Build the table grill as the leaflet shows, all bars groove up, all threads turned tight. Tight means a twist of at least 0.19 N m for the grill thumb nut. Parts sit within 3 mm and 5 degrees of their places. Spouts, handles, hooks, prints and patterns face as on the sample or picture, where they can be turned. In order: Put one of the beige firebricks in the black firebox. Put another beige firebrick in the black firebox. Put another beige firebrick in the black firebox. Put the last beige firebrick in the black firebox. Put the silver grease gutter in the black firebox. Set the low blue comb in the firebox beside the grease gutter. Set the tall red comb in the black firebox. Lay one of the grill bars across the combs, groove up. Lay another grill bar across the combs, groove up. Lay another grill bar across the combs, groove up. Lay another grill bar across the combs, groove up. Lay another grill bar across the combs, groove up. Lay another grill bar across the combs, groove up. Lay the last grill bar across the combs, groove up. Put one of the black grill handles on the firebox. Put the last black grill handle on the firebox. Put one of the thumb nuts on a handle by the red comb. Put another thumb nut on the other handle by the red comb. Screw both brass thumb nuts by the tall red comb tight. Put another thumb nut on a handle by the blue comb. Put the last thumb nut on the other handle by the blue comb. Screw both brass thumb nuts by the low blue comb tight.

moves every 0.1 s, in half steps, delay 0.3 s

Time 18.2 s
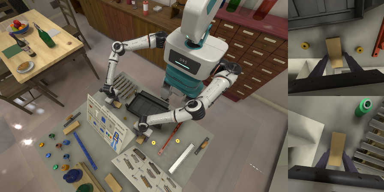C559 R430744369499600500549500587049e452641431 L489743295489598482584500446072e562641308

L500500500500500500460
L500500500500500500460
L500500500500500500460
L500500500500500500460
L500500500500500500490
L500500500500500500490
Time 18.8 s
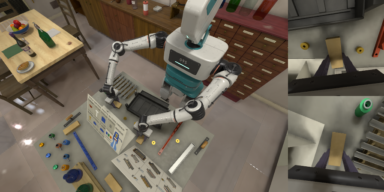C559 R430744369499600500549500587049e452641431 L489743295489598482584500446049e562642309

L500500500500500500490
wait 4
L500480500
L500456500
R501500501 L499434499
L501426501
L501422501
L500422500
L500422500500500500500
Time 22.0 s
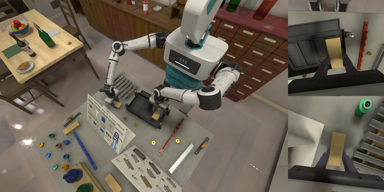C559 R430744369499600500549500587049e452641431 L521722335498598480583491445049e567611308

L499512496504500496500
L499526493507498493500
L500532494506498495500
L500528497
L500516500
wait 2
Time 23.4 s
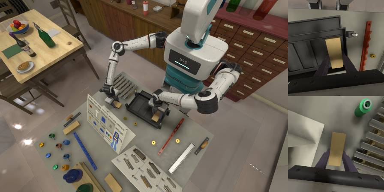C559 R430744369499600500549500587049e452641431 L520729333501599484583490445049e566617306

L494508500
L492506500501502501500
L494508500502500509500
L500510500503500513500
L503508500503500513500
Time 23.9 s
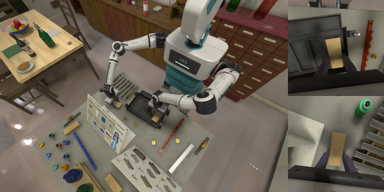C559 R430744369499600500549500587049e452641431 L520732333501599484583490445049e566619307

L504504502504500510500
hold
hold
hold
L503504500500500500510
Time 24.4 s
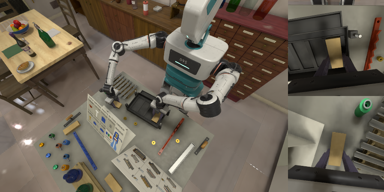C559 R430744369499600500549500587049e452641431 L520734333491599487583501445049e569619303

L503504500500500500509
hold
hold
hold
hold
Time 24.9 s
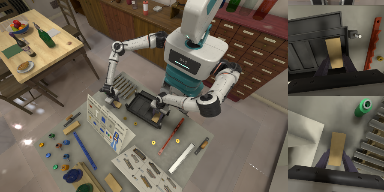C559 R430744369499600500549500587049e452641431 L520734333491599487583500445057e569619303

R500488500 L503492500
R503468500 L504474499
R506442498500494500500 L500450497
R514420498500486500500e496456522 L503434497
R524408500501480499500 L516428485
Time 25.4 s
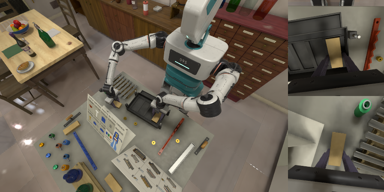C559 R430743370500600500549500587049e452640432 L520733333491599487583500445058e569619303

R533402500501474499500 L533430471e556446482
R537400499501468499500 L549434456e574446477
R540398499501466499500 L558436448
R540414499503466497500e504462510 L563436444
R543446500504466499500e503474500 L563438444
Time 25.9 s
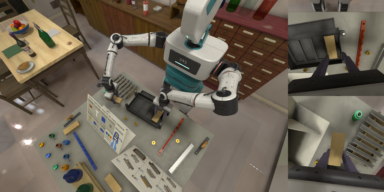C559 R436720369500600501533499594049e451630438 L525715329491599487583500445058e578607300

R543474500503464500500e502486496 L563438444
R543490500501464499500e502490496 L563438444
R544494498501464499500 L564436443
R544496498503464500500 L564436443e612516491
R544496498503464500500 L564438443e606526496
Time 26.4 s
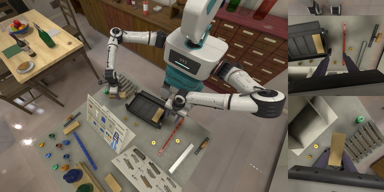C559 R448705369500600503500497600049e452622441 L542697314490599487583501445058e606597294

R543498500501464499500 L564438443e597520507
R543498500501464499500 L561438445e587516514
R541496498503464500500 L560440447e576518516
R541496498503464500500 L551450452
R543496500503464500500 L538464464
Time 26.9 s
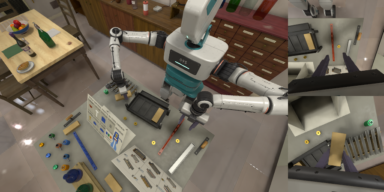C559 R459704369500600505466495594049e452621439 L560680298490599487583501445058e637600293

R543498500503464500500 L522478480
R543500500503464500500 L509490492
R543508500501464501500
R541518498501464501500
R536540498501470499500
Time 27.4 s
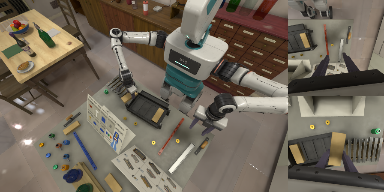C559 R471704369497600507436493577049e453620435 L570670289491599487583501445058e651605296

R526568499501478499500e500526473
R517582501500486500500e500532476
R508576500499494501500e501534480
R504562499499498501500e502530482
R501548499
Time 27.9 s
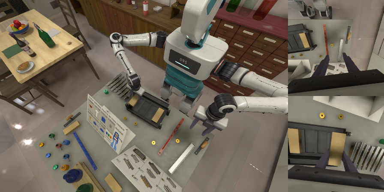C559 R480716369495600508418491556049e453623428 L570670289491599487584500445058e651604296

R500530500
R499514501
hold
R500496500
hold
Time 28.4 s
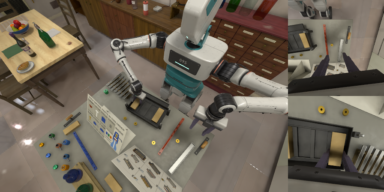C559 R481730369494600508417491555049e453631424 L570670289491599487584500445058e651605297

hold
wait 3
R500504500
R501508499
R503510500501500501500
R501510499
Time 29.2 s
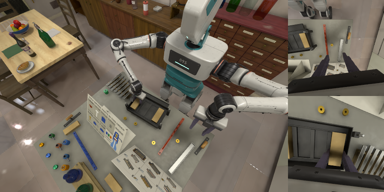C559 R481730369494600507417491555049e453631424 L570670289491599487584500445058e651605297

R502508496
R500506492497500500500
R500508494493500495500
R500512500489498491500
R500512506491500492500
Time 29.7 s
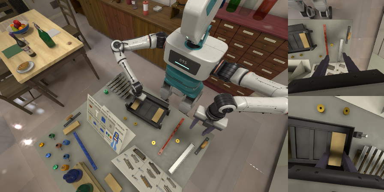C559 R481733368494599508417490555049e454633422 L570670289491599487584500445058e651605297

R500510506495500494500
R498508504
hold
hold
R500498500500500500500
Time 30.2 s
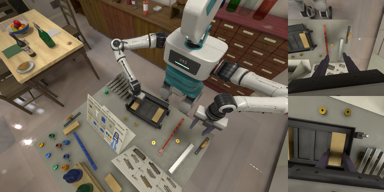C559 R481734368500600499416500555049e452634429 L570670289491599487584500445058e651605297

hold
hold
hold
R500500500500500500510
R500500500500500500509
hold
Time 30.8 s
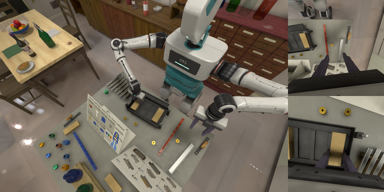C559 R481734368500600499416500555049e452634430 L570670289491599487584500445058e651605297

hold
hold
hold
R500496500
R500482503
R498464504
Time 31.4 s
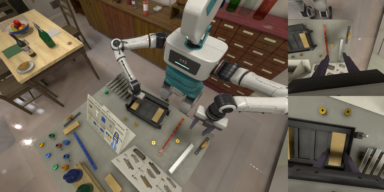C559 R481734368500600499416500555058e452634430 L570670289491599487584500445058e651605297

R498446504501502501500
R496432504501504501500
R488424511500510500500
R480418520500518500500e500462543
R473414527500524500500e503460551
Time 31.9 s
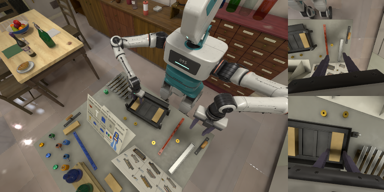C559 R481725368499600499417500556058e452631432 L570670289491599487584500445058e651605297

R469410528501526499500e506464551
R467410529501526499500 L500500500
R467410529500528500500
R467410529501528501500
R467412529503526500500
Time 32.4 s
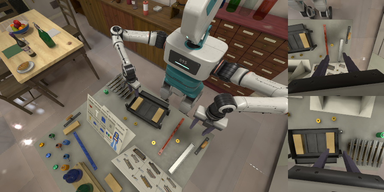C559 R474701374499600499429500571058e452621444 L570670289491599487584500445058e651605297

R470416527501526499500e511476530
R473426524500524500500
R479444519501516501500
R487466512503510500500
R494486505
